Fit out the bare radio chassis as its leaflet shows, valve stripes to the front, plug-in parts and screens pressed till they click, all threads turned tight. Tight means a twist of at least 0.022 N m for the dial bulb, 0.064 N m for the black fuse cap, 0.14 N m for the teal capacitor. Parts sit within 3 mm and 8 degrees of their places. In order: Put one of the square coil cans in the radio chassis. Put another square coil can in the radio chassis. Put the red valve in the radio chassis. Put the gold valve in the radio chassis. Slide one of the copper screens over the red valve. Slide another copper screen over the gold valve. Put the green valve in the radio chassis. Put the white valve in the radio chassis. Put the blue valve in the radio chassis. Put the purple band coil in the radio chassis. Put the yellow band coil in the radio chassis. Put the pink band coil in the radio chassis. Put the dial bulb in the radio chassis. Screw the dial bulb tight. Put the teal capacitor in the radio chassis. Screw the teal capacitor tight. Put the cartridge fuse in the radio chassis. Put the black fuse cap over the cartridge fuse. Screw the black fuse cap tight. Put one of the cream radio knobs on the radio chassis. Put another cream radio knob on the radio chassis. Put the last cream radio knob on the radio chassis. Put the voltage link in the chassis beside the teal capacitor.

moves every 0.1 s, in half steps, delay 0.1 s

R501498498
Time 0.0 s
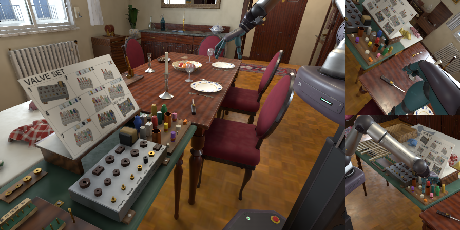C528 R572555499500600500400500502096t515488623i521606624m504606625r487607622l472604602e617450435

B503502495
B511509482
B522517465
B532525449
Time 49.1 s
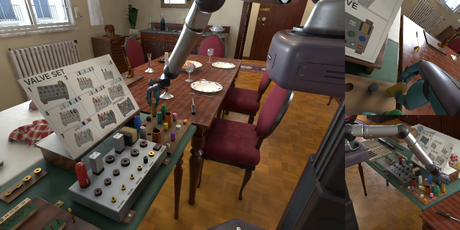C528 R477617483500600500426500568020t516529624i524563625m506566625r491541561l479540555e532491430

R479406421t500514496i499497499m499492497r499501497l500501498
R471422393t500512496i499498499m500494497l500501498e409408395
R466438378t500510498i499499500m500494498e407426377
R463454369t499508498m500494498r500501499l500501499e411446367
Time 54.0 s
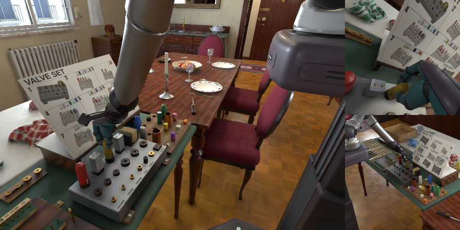C528 R446605379497600501425497566018t514531623i523561625m506567625r490543556l478542551e504482324

R504522501t503532486i498487495
R507526500t503531487
R507528500t502529488i498489496
R507528500t504530487i498487495m502483493
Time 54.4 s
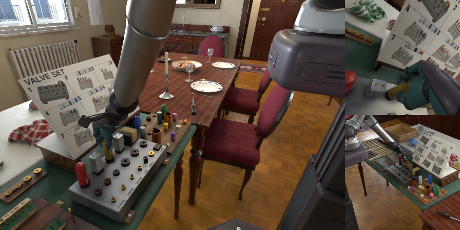C528 R446607379497600501425497566017t514532623i523560625m503567625r490543556l478542551e504484324

R506520502
R506512502
R505502503t504531486i497486494m501482493
R503496502
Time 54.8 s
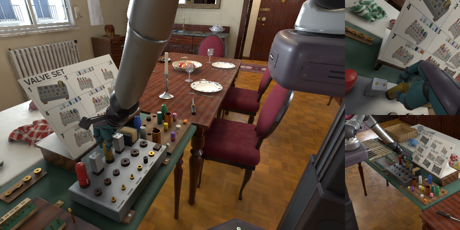C528 R446607379497600501425497566017t515532623i524560624m505567624r490543556l478542551e504485324

R503492502
R503492502
Rt503530487i497487495m500482493
Rt502526490i498489496m500484495l500500499
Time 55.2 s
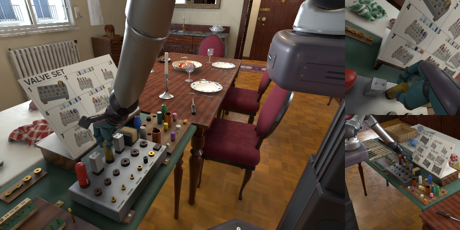C528 R446607379498600501425497566017t516532623i524560625m505567625r490543556l478542551e504484324

Rt503528489i498488496m501483494
Rt502527490m501484494
Rt502524491i497490496m501485494
R502496501500492500500t501520493i497492497m500487495
R502500501500478500500t501518493i498493497m500488495e489492527
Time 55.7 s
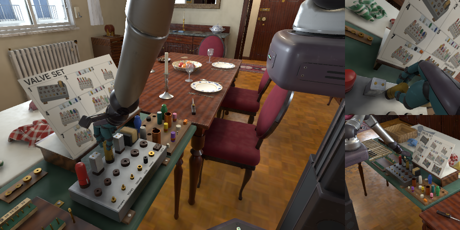C528 R447607379497600501425497566017t516531624i524561625m506567626r490543556l478542550e504484324

R502502501500474500500t501517494
R503500502499480502500m500489496
R503500499t500524491i498490496m500486495
Rt500525490i498489496
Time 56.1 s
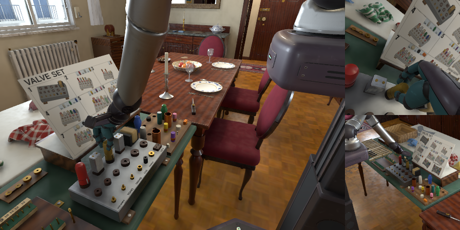C528 R446607379497600501418497558018t517531624i524561625m505567625r490543556l478542550e503482328

Rt499522492i498491497m501487495
hold
Rt500517495i498493498m501490497
Rt500506498i499497499m500496499
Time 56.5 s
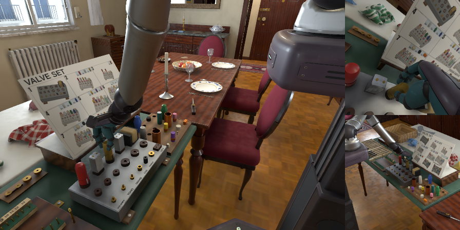C528 R446607379497600501418497556018t517531624i524561625m505567625r490543556l478542550e502482329

Rt500499500i500501500m499501500
Rt500497500i500503500m499503500
Rt500496500i500505500m500505500
Rt499488500i500514500m501511500r500500503l500498504
Ri500511501m501506500r500499504l500499503
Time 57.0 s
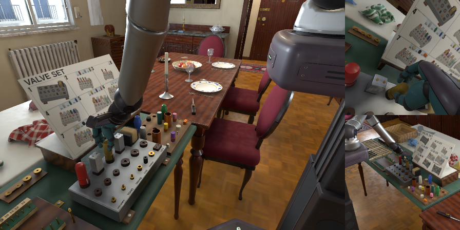C528 R446607379497600501417497556027t516527624i524566625m504572625r490543556l478542551e502482329

Rt499493501m501502500r500498507l501498505
Rm501499500r500499504l501499502
Rr500501503l500500502
R503494502r500500502l500500502
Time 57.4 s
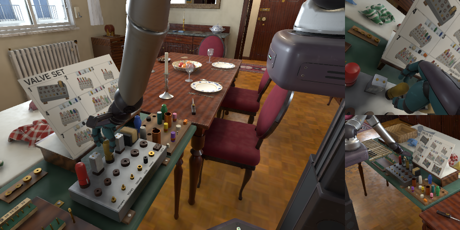C528 R446607379497600501417497556043t515517625i524576626m506576626r490541562l479540556e502482329

R505476503
R510456510r500500502l500500502
R532446531500496500500r500500502l500500502
R558452556499492497500r500499501
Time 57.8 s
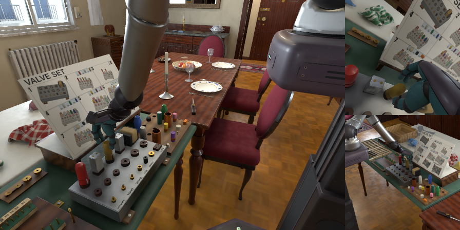C528 R447604379497600501418497556043t515518625i524576626m506576626r490541564l478540558e502479329

R580474581499488497500r500499501
R593498592499486497500l501499501
R598516598498486499500
R598524598498486499500
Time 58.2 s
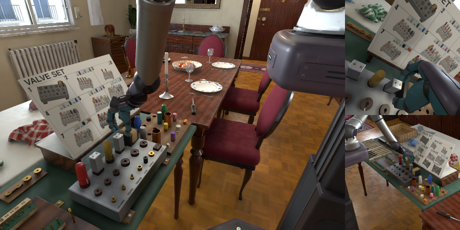C528 R459599392498600501414498551043t515518625i524576626m506576625r490540566l479539560e500470340

R600526599498484499500e485526604
R598526598499484497500e490534600
R598532595499486497500e494546598
R590538588498488499500e498552593
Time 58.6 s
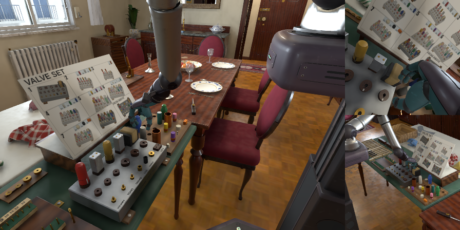C528 R475604409499600501410499543043t515518625i524576626m506576626r490540566l479539560e498474357

R571550567498490499500
R547552544
R523538523
R510520510
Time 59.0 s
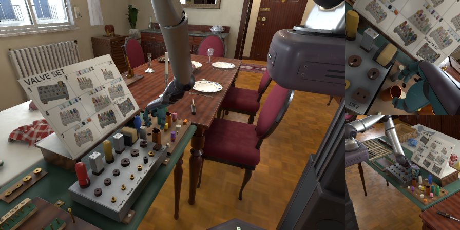C528 R486612419500600500408500538043t515518625i524576626m506576626r490540566l479539560e497483370

hold
hold
hold
R501512498
R501526498
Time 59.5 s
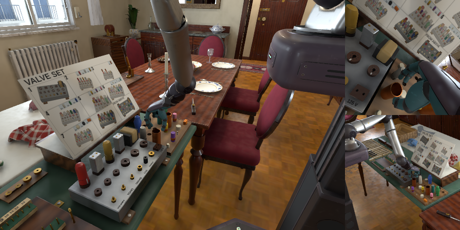C528 R486613420500600500408500538043t515518625i524576626m506576625r490540566l479539560e497486372

R503536499
R502534501
R502524501
hold
